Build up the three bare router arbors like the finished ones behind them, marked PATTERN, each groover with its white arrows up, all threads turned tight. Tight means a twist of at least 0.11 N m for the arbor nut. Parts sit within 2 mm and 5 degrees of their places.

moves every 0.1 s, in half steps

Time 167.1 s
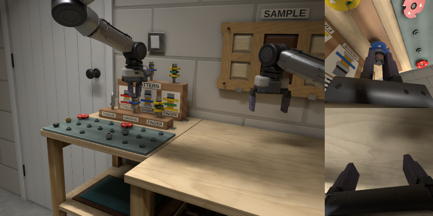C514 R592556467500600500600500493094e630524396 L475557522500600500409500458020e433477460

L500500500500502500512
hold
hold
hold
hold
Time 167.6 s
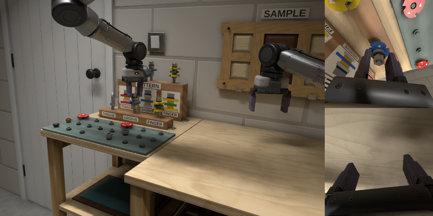C514 R592556467500600500600500493094e630524396 L475558521500600500409500459032e433477460

hold
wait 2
L500500500500454500500
L500500500500408500500
L500500498500390500500e502510492
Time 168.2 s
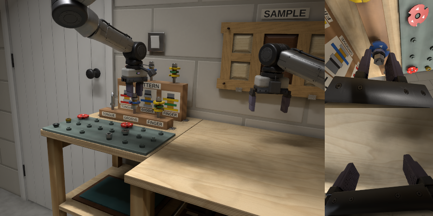C514 R592556467500600500600500493094e630524396 L475558521500600500427500431032e434479459

L500500500500388500500
L500500500500388500500
L500498498500394500528
L498480494500420500500
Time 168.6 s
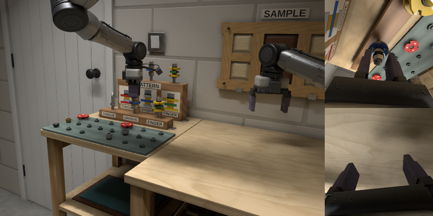C514 R592556467500600500600500493094e630524396 L475557521500600500501500400032e434481457

L488464491500446500500
L459470478500460500500
L428486467500464500500
L409510472498464500500
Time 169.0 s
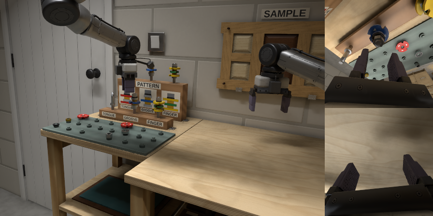C514 R592556467500600500600500493094e630524396 L467552517500600500536500407047e428476451

L403528488500464500500
L402542498500464500500
L402546504500464500500
L404550510500464500500
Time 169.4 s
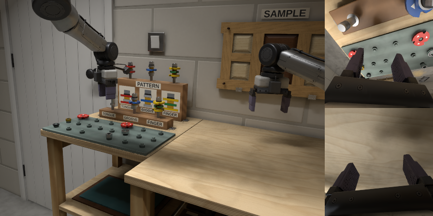C514 R592556467500600500600500493094e630524396 L445560516500600500560500420060e426474447

L407554514500464502500
L415554514500464502500
L426552511500464500500
L444544507500464500500
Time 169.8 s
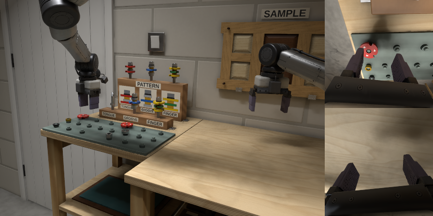C514 R592556467500600500600500493094e630524396 L426571518501600500580499440060e431481450

L464534506500466502500
L484520503500478502500
hold
hold
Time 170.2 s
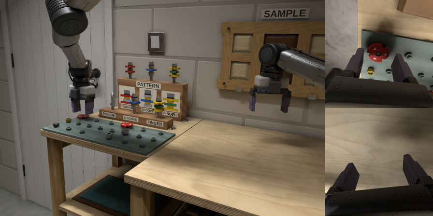C514 R592556467500600500600500493094e630524396 L422576518500600500589500454060e434484452

hold
L500518500
L498532500500500500493
L502528502
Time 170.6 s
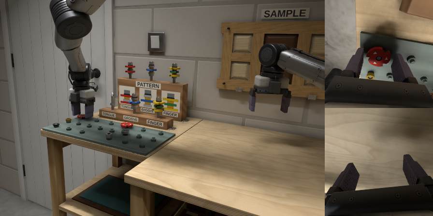C514 R592556467500600500600500493094e630524396 L421580518500600500589500454060e436487453

L500512502
hold
hold
L500500498500500500486
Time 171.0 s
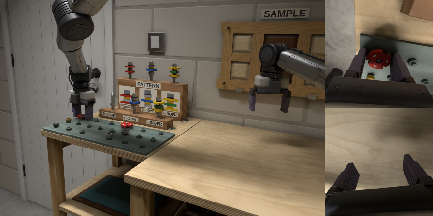C514 R592556467500600500600500493094e630524396 L422581519500600500589500454049e438488454

hold
hold
hold
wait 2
L500484502
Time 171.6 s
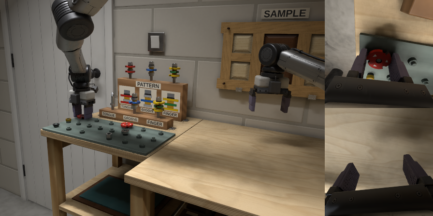C514 R592556467500600500600500493094e630524396 L422581519500600500589500454048e437488454

L502466502
L504444504
L508428506
L517416511e459448486
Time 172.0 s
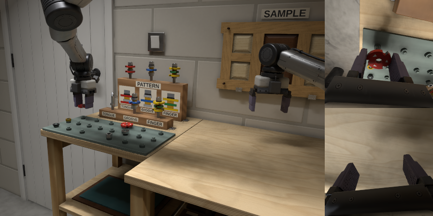C514 R592556467500600500600500493094e630524396 L423568520500600500589500454048e431481450

L527416515e468452491
L539420522e480462499
L551428530e490474508
L562440535
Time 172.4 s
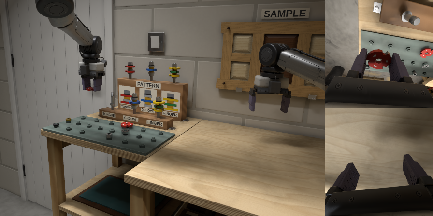C514 R592556467500600500600500493094e630524396 L432551525500600500589500454048e426472450

L568454539
L568472539
L564484537
L551494528
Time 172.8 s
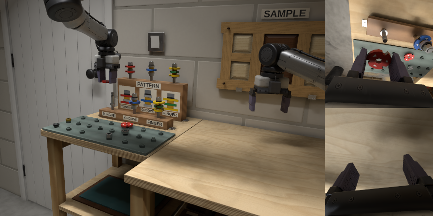C514 R592556467500600500600500493094e630524396 L445546532500600500589500454048e429474456

L535498520
L516500509
L504500504
hold
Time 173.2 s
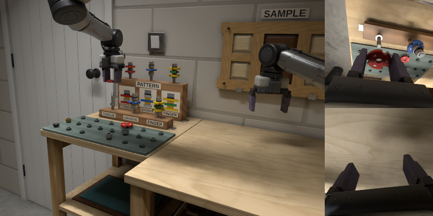C514 R592556467500600500600500493094e630524396 L450546535500600500589500454048e432476459

hold
L500538500
L500572500
L504564500
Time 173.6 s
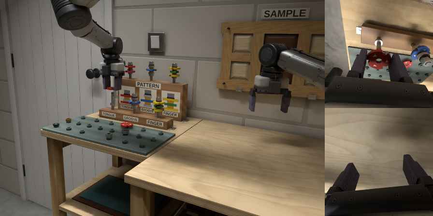C514 R593556467500600500600500493094e630524396 L450555535500600499589499454048e435480460

L500538500
L498534500
L502542498
L502544500
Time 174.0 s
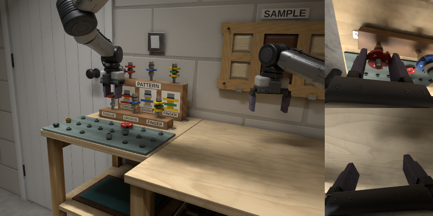C514 R592556467500600500600500493094e630524396 L450563535500600500589500454048e438484461

L500542500
L500530500
L500516500502500500510
hold
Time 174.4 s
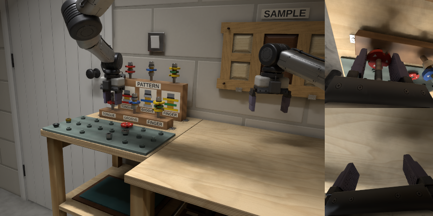C514 R592556467500600500600500493094e630524396 L450569535500600500589500454049e441487462

hold
hold
hold
hold
L493484488
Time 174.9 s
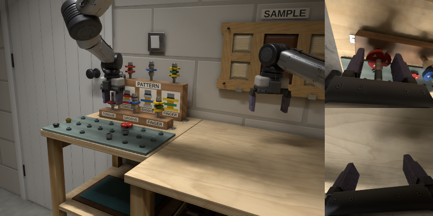C514 R592556467500600500600500493094e630524396 L450569535500600500589500454058e441487462

L485470471
L473468443
L478476423498500500481
L502490412
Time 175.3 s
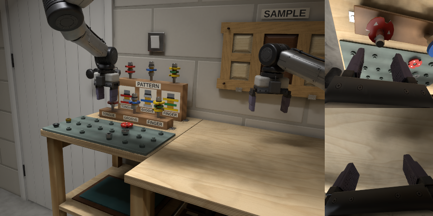C514 R592556467500600500600500493094e630524396 L446563521500600500589500454058e431481452

L528502409e460466448
L542512408
L546516412
L550520414
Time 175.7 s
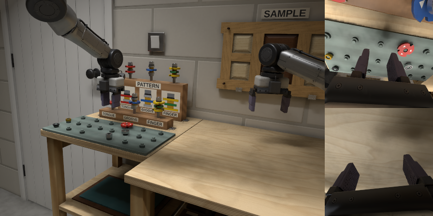C514 R592556467500600500600500493094e630524396 L455565502500600500589500454039e425475441

L550522416
L550524416
L550526418
L547528422
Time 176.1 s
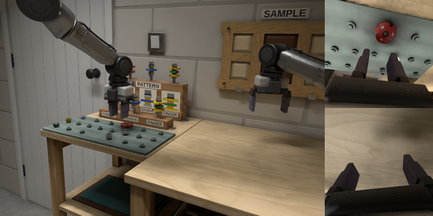C514 R592556467500600500600500493094e630524396 L466571484500600500589500454039e423476434

L541530428
L532526445
L522520463
L509510484
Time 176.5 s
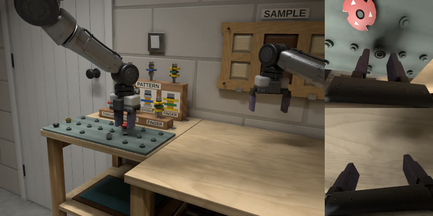C514 R592556467500600500600500493094e630524396 L472575474500600500589500454039e425479430

hold
L500500500
hold
L500504500
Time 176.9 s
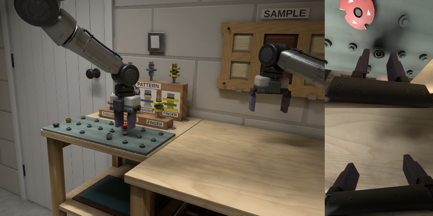C514 R592556467500600500600500493094e630524396 L472576473500600500589500454039e425479429

L500518500
L500530500500500500494
L500526500
L500512500
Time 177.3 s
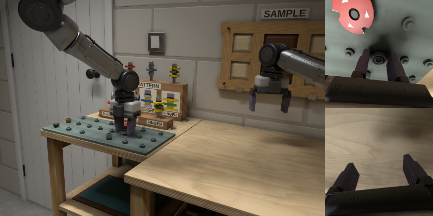C514 R592556467500600500600500493094e630524396 L472581473500600500589500454035e427483429

L500504500
hold
hold
L500500500500500500487
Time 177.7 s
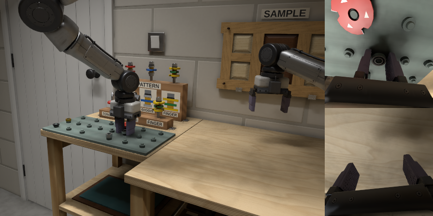C514 R592556467500600500600500493094e630524396 L472581473500600500589500454029e427483429

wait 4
L500500500500500500490
hold
hold
L498482502
L498464506
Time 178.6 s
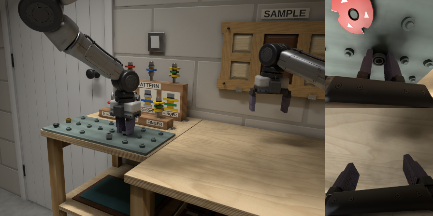C514 R593556467500600500600500493094e630524396 L472580473500600500589500454027e426482429

L493444516
L489430529
L482428547
L479434563
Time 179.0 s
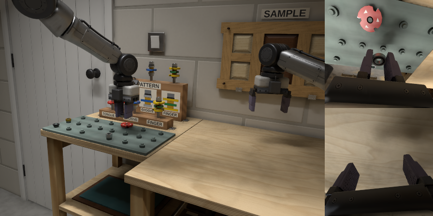C514 R592556467500600500600500493094e630524396 L470566479500600500589500454027e422473432

L475442575
L472452581
L470462585
L468470590
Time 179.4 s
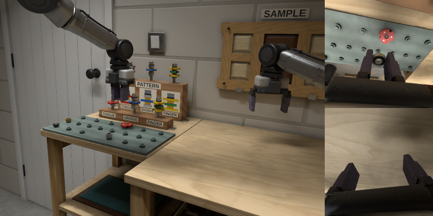C514 R592556467500600500600500493094e630524396 L464555496500600500589500454027e421470438

L468476590
L468482592
L468488592
L466490590
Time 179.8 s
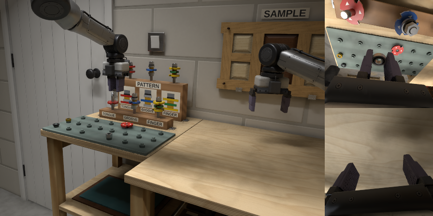C514 R592556467500600500600500493094e630524396 L457551516500600499589499454027e426475447

L468494586
L471498577
L481500559
L486500539
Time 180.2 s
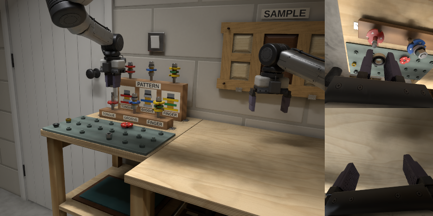C514 R592556467500600500600500493094e630524396 L451550533501600500589499454027e432479457

L493502518
hold
hold
hold
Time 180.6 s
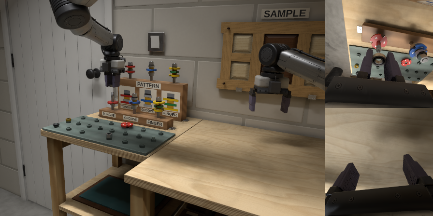C514 R592556467500600500600500493094e630524396 L450550535500600500589500454027e434479459

L498518500
L498536500
L502540498
L502532500
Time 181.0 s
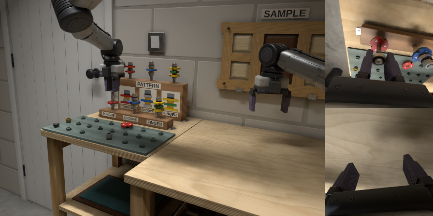C514 R592556467500600500600500493094e630524396 L450556535500600500589500454027e436482459

L500530500
L500534500
L500536500
L500534500
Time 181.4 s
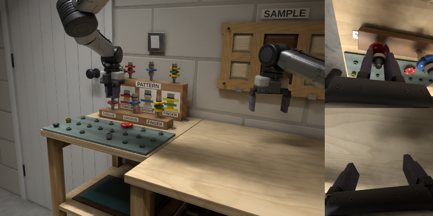C514 R592556467500600500600500493094e630524396 L450563535500600500589500454027e439485460

L500524500
L500514500500500500511
hold
hold
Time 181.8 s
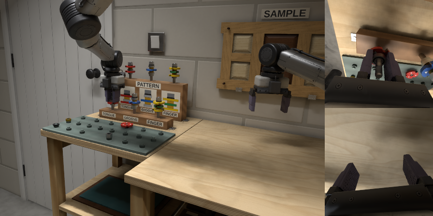C514 R592556467500600500600500493094e630524396 L450567535500600500589500454027e441487461

hold
hold
hold
hold
hold
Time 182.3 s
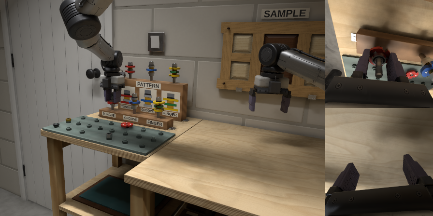C514 R592556467500600500600500493094e630524396 L450567535500600500589500454038e441487461

L493486484
L482470467
L461468446
L447478430500500500494
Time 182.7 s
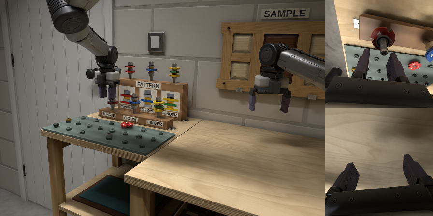C514 R592556467500600500600500493094e630524396 L444562526500600500589500454038e434483454

L431500429
L417518438e464466460
L414530448
L412538452
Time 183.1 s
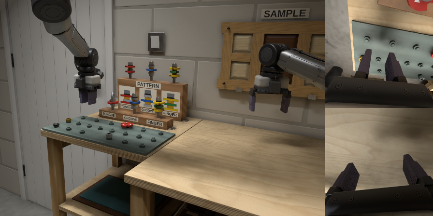C514 R592556467500600500600500493094e630524396 L426566513500600500589500454032e426476445

L420544454
L428544459
L447536470
L465528480
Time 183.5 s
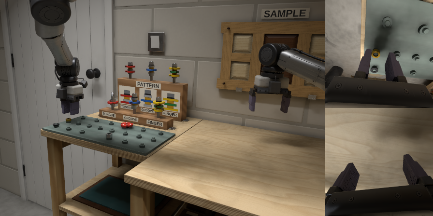C514 R592556467500600500600500493094e630524396 L413575505500600500589500454032e426478442

L482516491
L494504496
hold
hold
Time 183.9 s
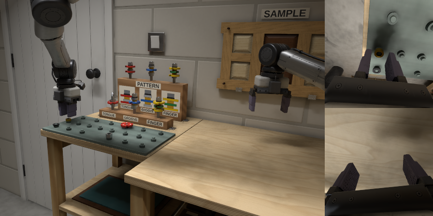C514 R592556467500600500600500493094e630524396 L411576504500600500589500454032e427479442

L500518500
L500532500500500500494
L504528500
L500512502
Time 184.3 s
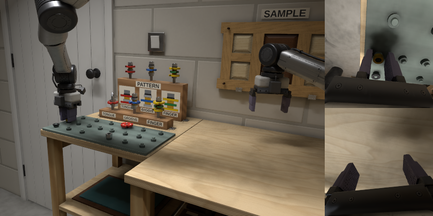C514 R592556467500600500600500493094e630524396 L411581504500600500589500454026e429483444

L498504502
hold
hold
L500500500500500500487
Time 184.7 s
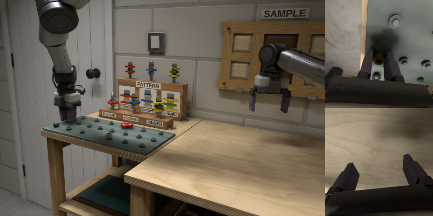C514 R592556467500600500600500493094e630524396 L411581504500600500589500454022e430483444

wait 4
L500500500500500500490
hold
hold
L502482500
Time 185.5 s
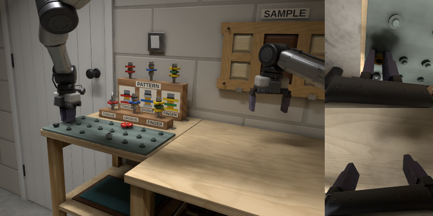C514 R592556467500600500600500493094e630524396 L411581504500600500589500454020e430483444

L504460502
L510436510
L525422521
L542420534
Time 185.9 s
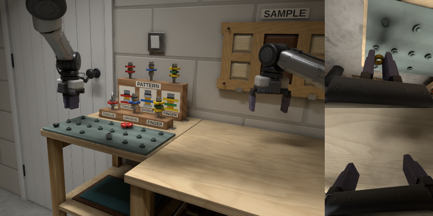C514 R592556467500600500600500493094e630524396 L415566508500600500589500454020e424474441

L556428544
L568440553
L575454559
L583466564
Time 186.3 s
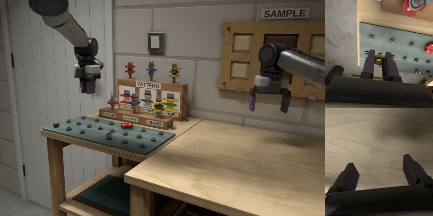C514 R592556467500600500600500493094e630524396 L430554519500600500589500454020e424472445

L583478564
L577488561
L569494555
L554498542
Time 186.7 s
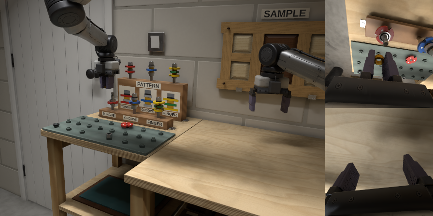C514 R592556467500600500600500493094e630524396 L446551532500600500589500454020e431478455

L537500528
L519500515
hold
hold
hold
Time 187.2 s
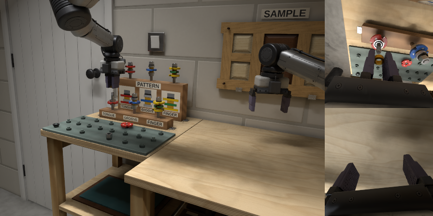C514 R592556467500600500600500493094e630524396 L450551535500600500589500454020e434480459

L500516500
L500528500
L500532500
L500526500
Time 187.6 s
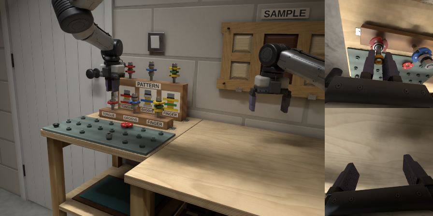C514 R592556467500600500600500493094e630524396 L450556535500600500589500454020e436483459

L500526500
L500528500
L500528500
L500526500
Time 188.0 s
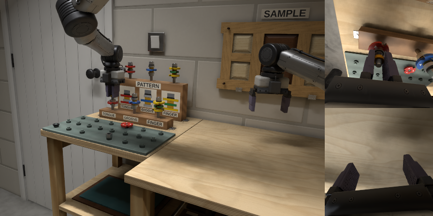C514 R592556467500600500600500493094e630524396 L450562535500600500589500454020e439485460

L500518500
L500512500500500500512
hold
L500502500
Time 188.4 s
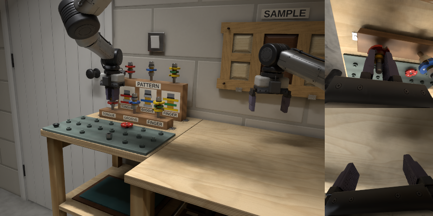C514 R592556467500600500600500493094e630524396 L450565535500600500589500454022e440487461

hold
hold
hold
L493484488e479482489
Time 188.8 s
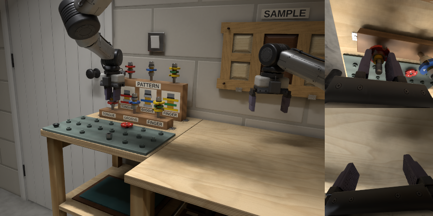C514 R592556467500600500600500493094e630524396 L450565535500600500589500454032e440487461

L487470473
L476468449
L479476431500500500529
L503496424
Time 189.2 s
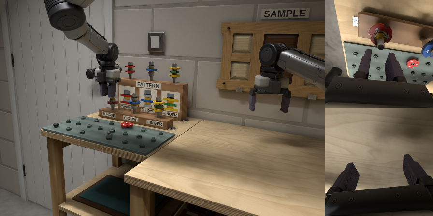C514 R592556467500600500600500493094e630524396 L446560527500600500589500454032e430480452

L533516424
L555528427
L559532433
L559536437
